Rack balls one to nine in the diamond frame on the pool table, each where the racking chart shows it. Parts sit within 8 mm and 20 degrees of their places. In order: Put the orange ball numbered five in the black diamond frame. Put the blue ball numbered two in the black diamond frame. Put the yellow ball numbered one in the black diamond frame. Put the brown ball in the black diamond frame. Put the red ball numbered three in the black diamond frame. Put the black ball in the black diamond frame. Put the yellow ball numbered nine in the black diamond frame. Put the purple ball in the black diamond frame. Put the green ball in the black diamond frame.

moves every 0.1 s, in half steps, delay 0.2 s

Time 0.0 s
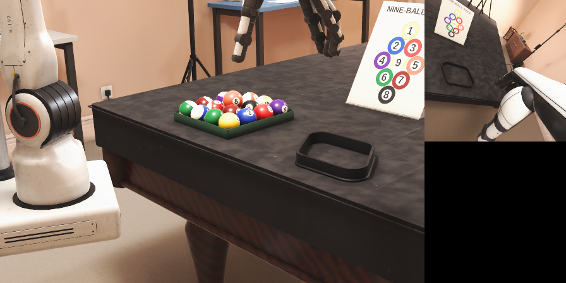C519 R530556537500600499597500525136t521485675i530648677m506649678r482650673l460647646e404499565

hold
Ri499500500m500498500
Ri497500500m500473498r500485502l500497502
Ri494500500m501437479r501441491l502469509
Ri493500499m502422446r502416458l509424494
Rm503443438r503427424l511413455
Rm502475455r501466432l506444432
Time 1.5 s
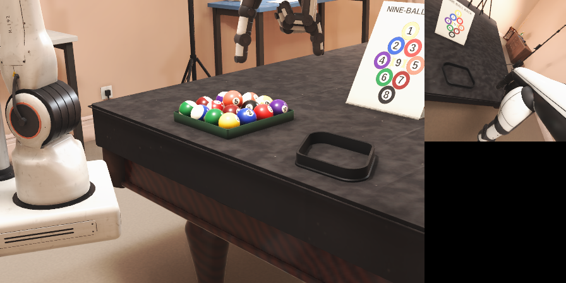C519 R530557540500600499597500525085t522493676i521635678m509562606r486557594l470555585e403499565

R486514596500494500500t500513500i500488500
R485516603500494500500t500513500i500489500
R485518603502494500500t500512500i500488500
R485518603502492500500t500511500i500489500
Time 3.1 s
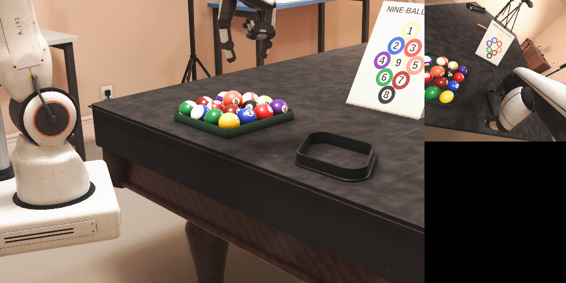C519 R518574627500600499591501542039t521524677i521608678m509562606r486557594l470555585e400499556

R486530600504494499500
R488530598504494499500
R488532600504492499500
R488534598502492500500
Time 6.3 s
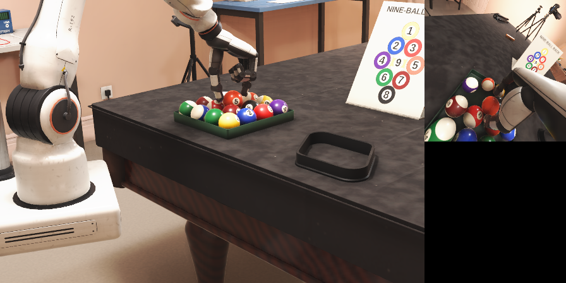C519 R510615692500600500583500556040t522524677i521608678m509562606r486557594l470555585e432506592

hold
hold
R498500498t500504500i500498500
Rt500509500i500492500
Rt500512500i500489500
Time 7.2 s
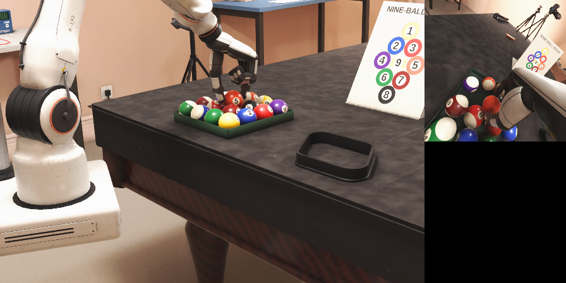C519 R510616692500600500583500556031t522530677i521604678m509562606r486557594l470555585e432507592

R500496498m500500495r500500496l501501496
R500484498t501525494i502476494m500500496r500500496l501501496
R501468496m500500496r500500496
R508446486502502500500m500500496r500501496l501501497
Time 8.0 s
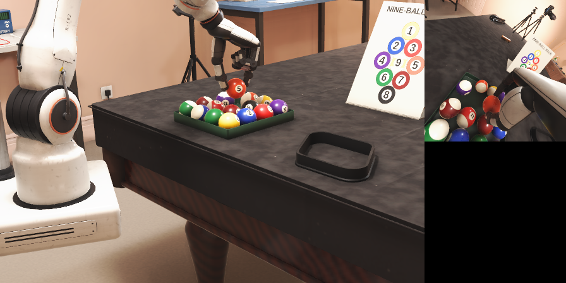C519 R513604688501600501584499554028t521533676i521602678m509562594r486558584l470557576e430505588

R565494412501524496500r499502498l500501498
R567498410501524494500
R568498410501524494500m500501499r499502498l500501499
R567496412501524494500
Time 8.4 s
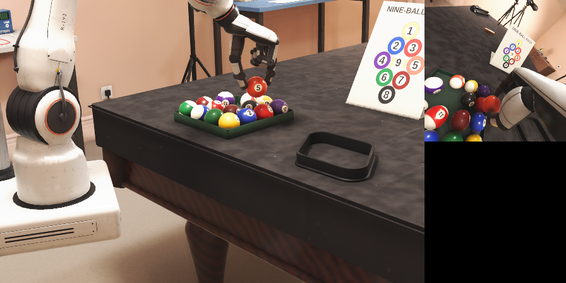C519 R527602670504600503592496538029t521533676i521602678m509563590r486559581l469559573e429503582

R567498410499524492500
R567498410499524492500
R567498412499524492500
R567498412499524492500
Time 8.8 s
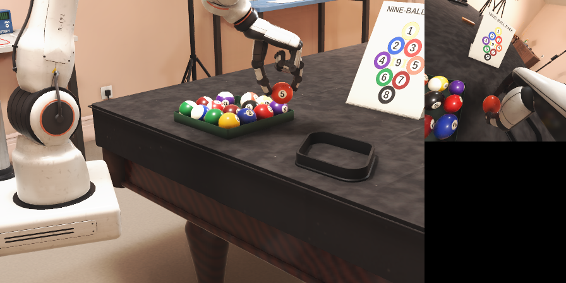C519 R542602651508600503597491521029t521533676i521602678m509564589r486560579l469560572e430502578

R567498412499524492500
R567498412499524492500
R567498412499524492500
R567500412499524492500
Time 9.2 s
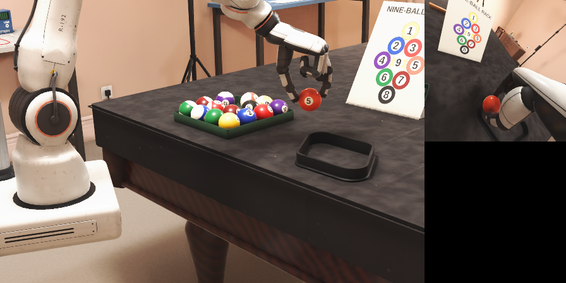C519 R557602632513599501599487504029t521533676i521602678m509564589r486560579l469560572e434503576

R565502412497524493500
R562514417497524493500
R557528426497522493500
R539542448497518493500
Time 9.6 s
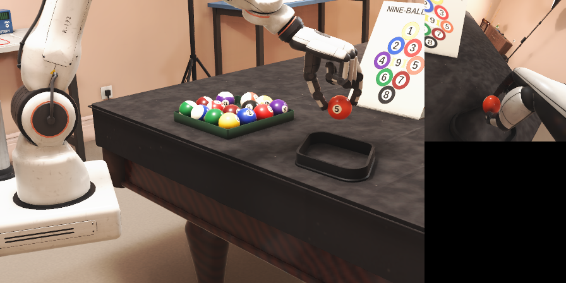C519 R572603614516599498598484486029t521533676i521602678m509564589r486560579l469560572e440504575

R521542472497514494500
R506530491499508496500
R500512500499504496500
R498502500
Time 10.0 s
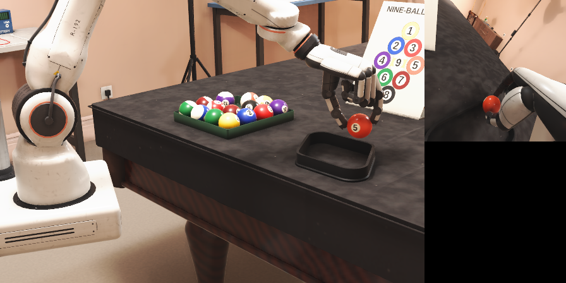C519 R580611604519598495595481475029t521533676i521602678m509564589r486560579l469560572e448508576

hold
hold
R498498498
hold
hold
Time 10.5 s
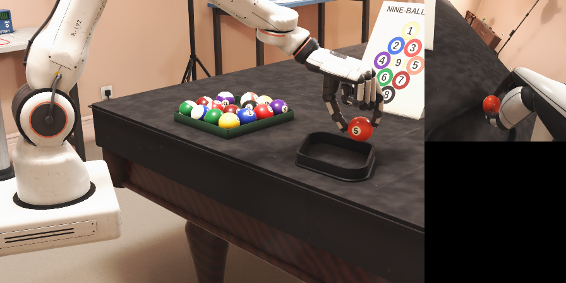C519 R580612604520598495594479474029t521533676i521602678m509564589r486560579l469560572e449509577

R498508500
R498520502
R498530502
R500532500
R498530498
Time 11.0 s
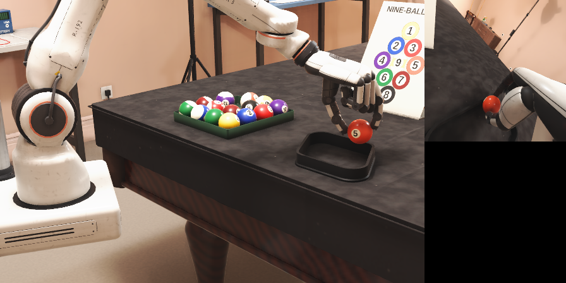C519 R580615604520598495594479474029t521533676i521602678m509564589r486560579l469560572e450509578

R498524498
R498514498
R500510498
R500504498
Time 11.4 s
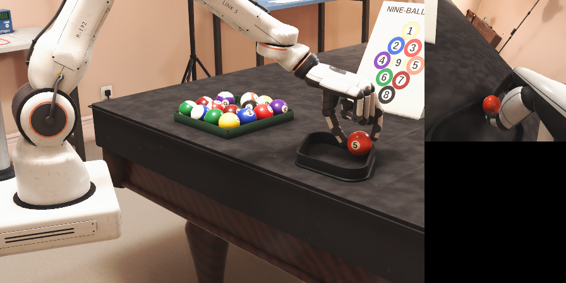C519 R580622605520598495594479474029t521533676i521602678m509564589r486560579l469560572e453511579

hold
hold
R498500498t501513498i502488498
Rt500499500i500499500
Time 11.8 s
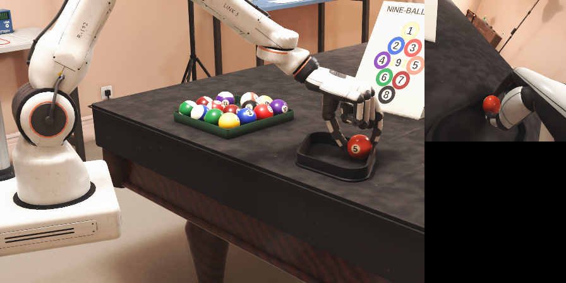C519 R580623604520598495594479474029t521533676i521602678m509564589r486560579l469560572e454511579

Ri500501500
R498498498t500499500i500502500
R498488498t500499500i500502500
R498472500t500497500i500502500
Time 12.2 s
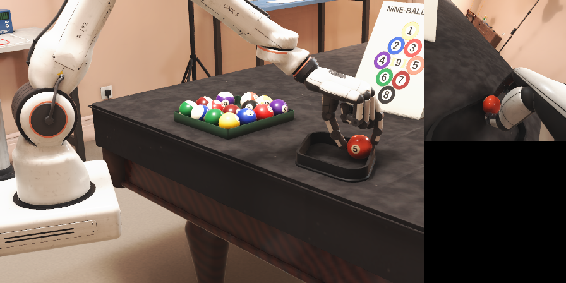C519 R580623604520598495594479474032t521531677i521604678m509564589r486560579l469560572e454511579

R498452502500494500500t500494500i500504500m500499506r500500504l501498505
R493438505500486502500i500503500m500499508r500498505l500498504
R484436511501478504500m500499508r500497510l501497508
R474444523501470504500m500500509l500499505
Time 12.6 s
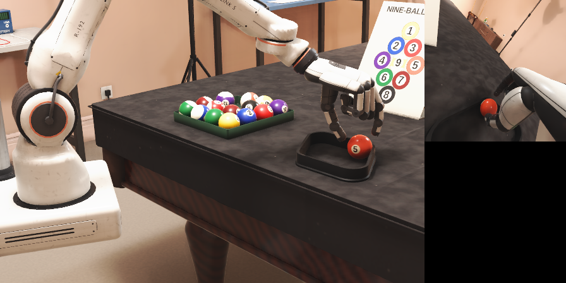C519 R580616605520598495595479477037t521527677i521607678m509563592r486560582l469558574e451510578

R467460533501468504500m500499508r500500505l500500505
R462472536501468504500r500500503l501500502
R460486536501470506500m500500503r500500503l501500502
R462492536503470506500r500500503l501500502
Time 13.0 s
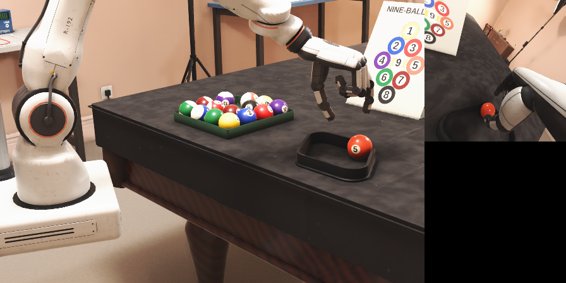C519 R574606611518598499598482498039t521525677i521608678m509562603r486558590l469557581e443505574

R465496533503474504500r500500502l500500502
R467498531501476504500
R469500530501478504500r500499501l501499501
R469502530501478504500l501499501
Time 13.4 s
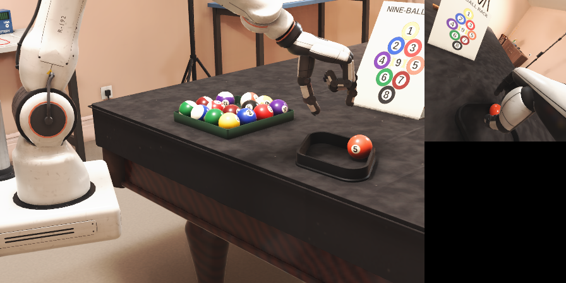C519 R566604619516599502597484518039t521525677i521608678m509562605r486558593l469557583e437503572

R471500528501480504500
R471498528503480504500
R471500528503480506500
R469500530501478504500
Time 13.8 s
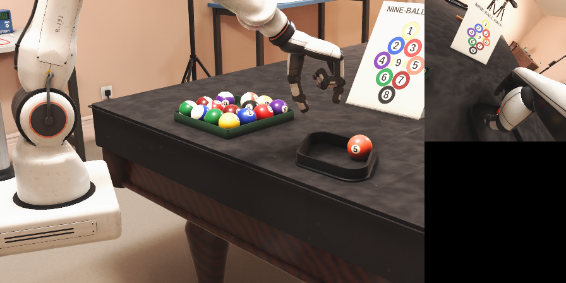C519 R560604625514599503593486533039t521525677i521608678m509562605r486557594l470556584e435502572

R467500533501476504500
R465500533501476504500
R462500538499474506500
R459500542499470506500
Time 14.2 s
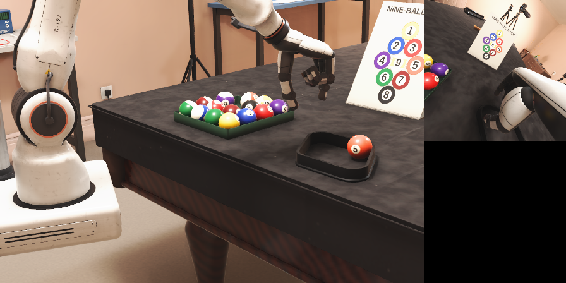C519 R554604632511599505587488548039t521525677i521608678m509562605r486557594l470556584e434502571

R454500547499466504500
R452500548501464504500
R450498550499464506500
R448498550499464506500
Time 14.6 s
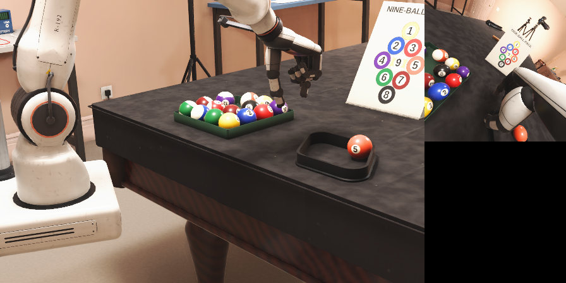C519 R545604641508600505573491567039t521525677i521608678m509562605r486557594l470556584e433502572

R449500552499462504500
R448500550499462504500
R448502550497462505500
R448502550497464505500
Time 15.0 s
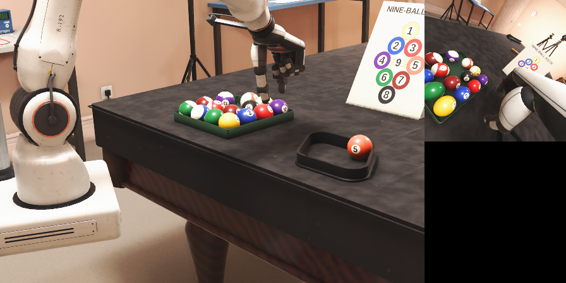C519 R534604652504600504552494585039t521525677i521608678m509562605r486557594l470556584e434502574

R450510550497464505500
R452516548499464504500
R460526538499466504500
R470532526499472504500
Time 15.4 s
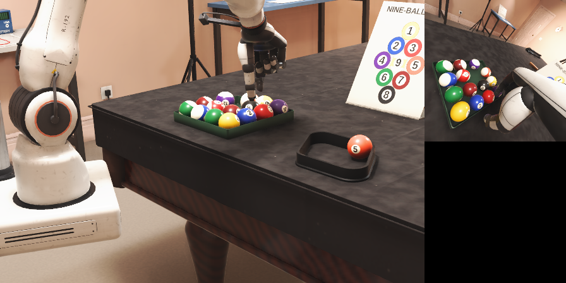C519 R524606663502600501527498596039t521525677i521608678m509562605r486557594l470556584e436504578

R484526513498484502500
R494512503500492502500
R497502496
R497500496
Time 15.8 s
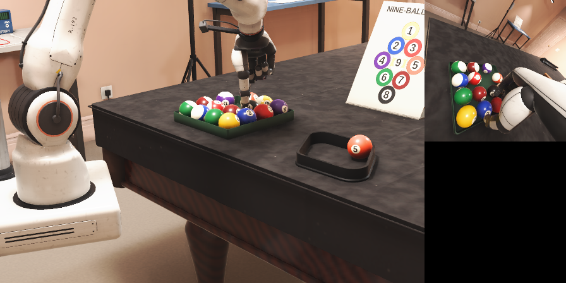C519 R519611669501600499510500599039t521525677i521608678m509562605r486557594l470556584e441506582

hold
hold
hold
R497512494
R495526493
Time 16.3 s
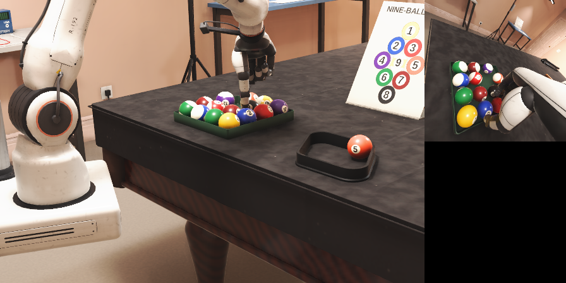C519 R518612669500600500509500600039t521525677i521608678m509562605r486557594l470556584e442507582

R495538495
R498542498
R498538498
R499526496
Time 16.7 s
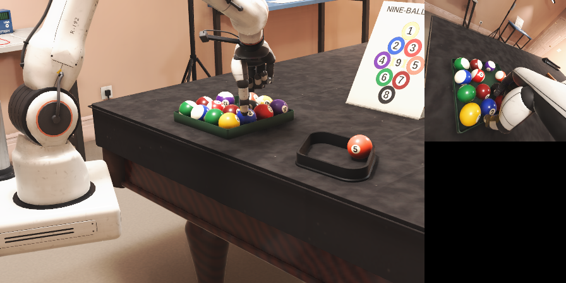C519 R518618668500600500510500600039t521525677i521608678m509562605r486557594l470556584e443507583

R499510496
hold
hold
Rt500506500i501495500
R500502498t500512500i501489500
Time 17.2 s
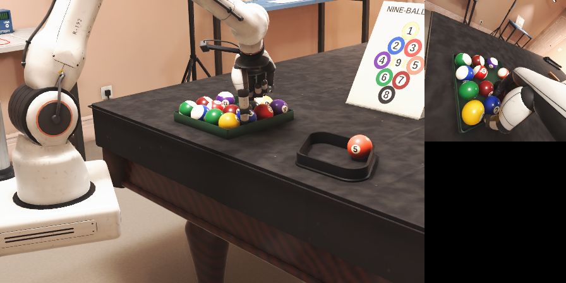C519 R518623668500600500510500600039t521525677i521608678m509562605r486557594l470556584e445508584

Ri500488500
Rt500504500i500498500r500500499
Rt501511498i501490498m500500497r500501497l500500497
R498504498t502520495i503481495m500500495r500500496l501500496
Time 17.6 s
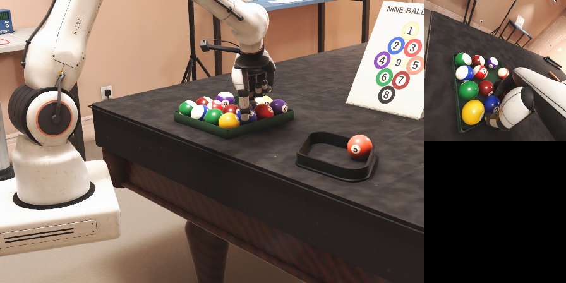C519 R518623668500600500510500600031t521530677i521602678m509562605r486557594l470556584e445508585

Rt502525494i503477494r500500496l501501496
R498500498t502527494i503476494m500500495r500500496l501501496
R498490498m500500496r500500496l501501496
R500474498m500500496r500501496
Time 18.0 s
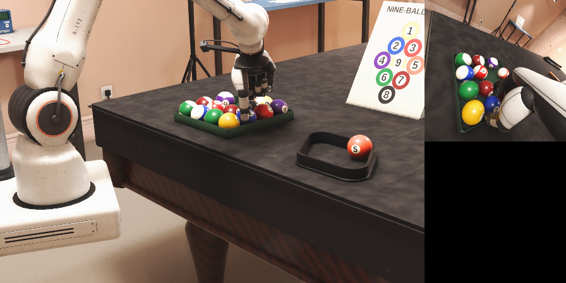C519 R518623668500600500510500600029t521531676i522601678m509562600r486557590l470556580e445508585

R501446496500504500500m500500496r500501496l500501497
R506426489500508500500m500500496r500501496l500501497
R519420470500514500500m500500496r500501496l500501497
R535428447500522500500m500500496r500501496l500501497
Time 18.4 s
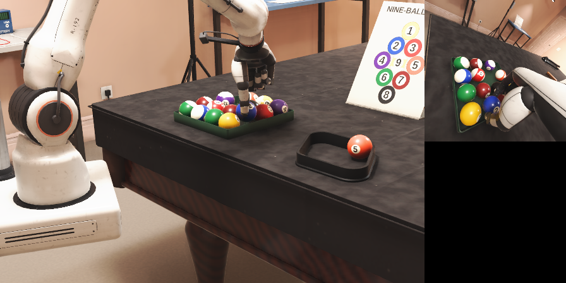C519 R518615668500600500512500599029t521532677i522601678m509562595r486558585l470557576e443507583

R549450428500528500500
R557474416500528500500m500501497r499502498l500501498
R559492412498526500500
R559496412498526500500
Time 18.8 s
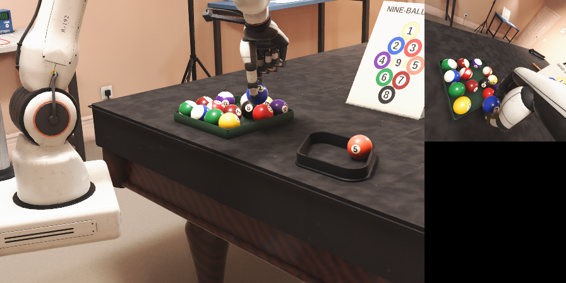C519 R527603656500600501529499596029t521532677i522601678m509562591r486559581l469559573e437504577

R559498412498528500500m500501500r500502499
R561500411498528498500
R561500411498528498500
R559502414498526498500
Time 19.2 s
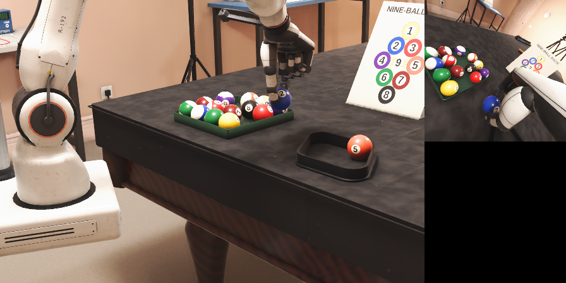C519 R540602637499600501548500588029t521532677i522601678m509564589r486561579l469559572e438503572

R557512416498526498500
R551526425498524498500
R535536447498520498500
R517538470500516498500
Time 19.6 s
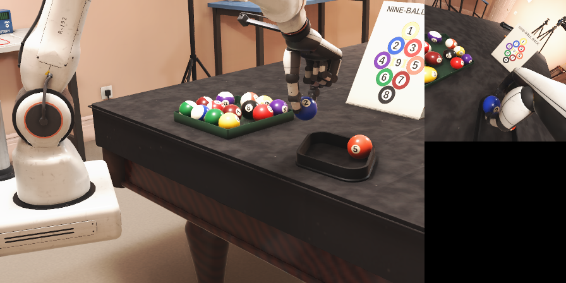C519 R553605618499600501564500577030t521532677i522601678m509564589r486561579l469559572e441504569

R506526489
R499512496498504498500
R498502500
hold
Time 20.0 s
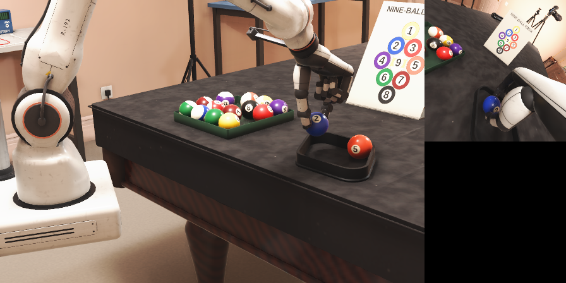C519 R557612612499600501571500570030t521532677i522601678m509564589r486561579l469559572e445505568

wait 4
R498498500
hold
hold
hold
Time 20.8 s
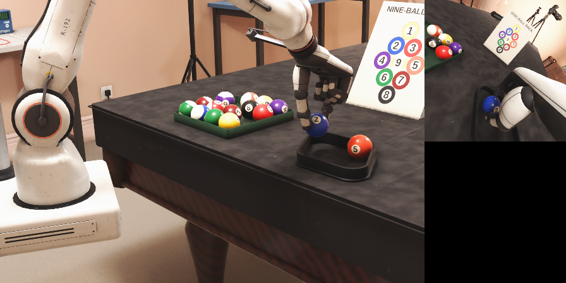C519 R557612613500600500572500570030t521532677i522601678m509564589r486561579l469559572e444505568

R500508498
R502520498
R502532500
R500534500500500498500
R498530498
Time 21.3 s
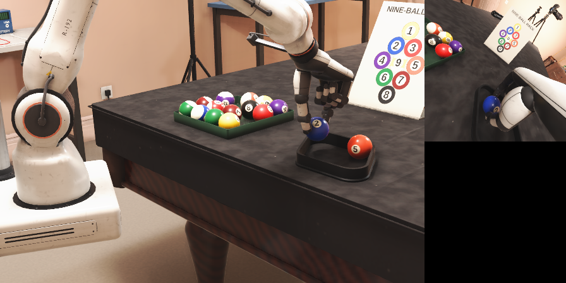C519 R558615613499600500572500570030t521532677i522601678m509564589r486561579l469559572e446506569

R498524498
R498518498
R498512498
R500504498
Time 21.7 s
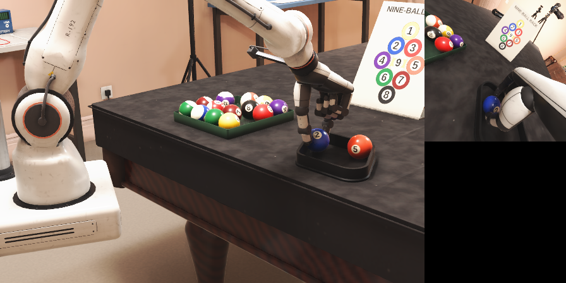C519 R558622613500600500571500570030t521532677i522601678m509564589r486561579l469559572e449507569

Rt503526494
hold
hold
Rt501513498i501488498
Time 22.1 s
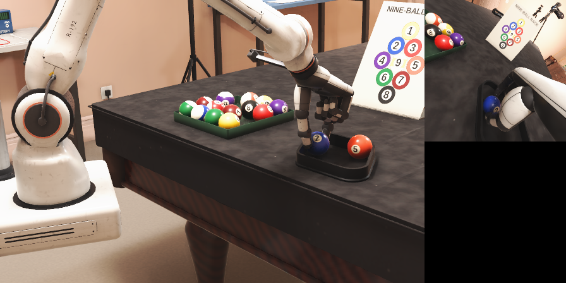C519 R558624613500600500572500570030t522532677i522601678m509564589r486561579l469559572e449508569

R498500500t499500500i500500501
Rt500499500i500501500
R498498498t500499500i500501500
R498488498t500498500i500502499
R498472500t500498500i500502500
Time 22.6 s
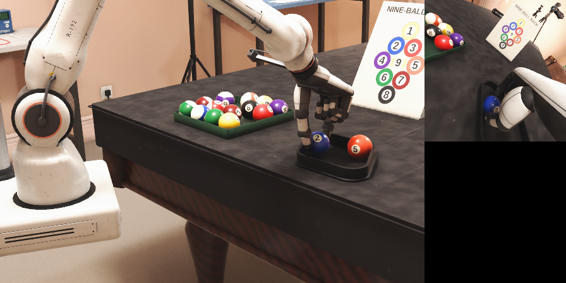C519 R558623613500600500572500570032t521530677i522603678m509564589r486561579l469559572e450508569

R494446503500502500500t500494500i500505500m500499506r500498505l501498505
R488430510498504502500t500495500i500504500m500499508l500498504
R471430528497508505500t500497500m500499508r500497510l501497508
R453444543495512507500m500500508r500499506l500499505
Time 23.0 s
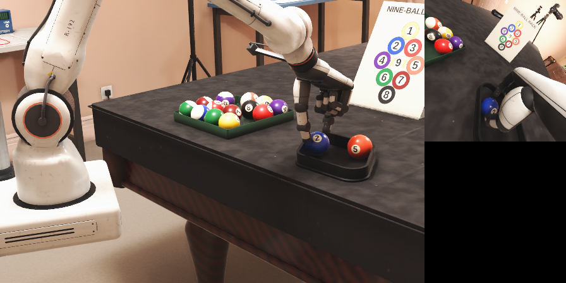C519 R557618613500600500572500569036t521527677i522605678m509564590r486561580l469559573e447506569

R441462556493512507500m500499508r500500505
R438482560493512507500r500500503l500500502
R435494563495512507500r500500503l501500502
R435496563495512505500m500500501l501500502
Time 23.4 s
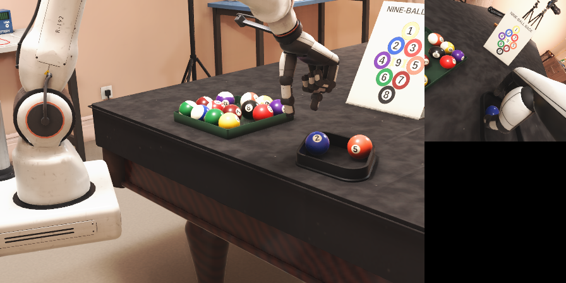C519 R549606622496600497577505564040t521524677i522608678m509562602r486558589l469556580e436503570

R435498565495512507500m500500501r500499502l501500502
R433498566495512507500l500500502
R429498568495512507500r500499502
R426498571498514509500l500499502
